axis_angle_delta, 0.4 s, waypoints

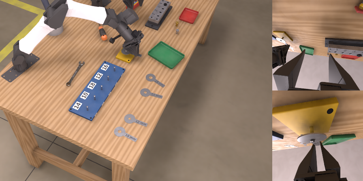R 482 95 42, 70 15 -70, -24 97 -2, 17. L 322 315 119, 58 -12 -81, 11 99 -6, 75. Camera 1084 -881 1238, -31 52 -80, 82 57 5

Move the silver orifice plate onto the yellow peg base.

right position: 0.0 0.1 -0.5; rotation: -0.75 0.66 0.04 0.4; gripper: 0.7
left position: 0.0 0.0 0.0
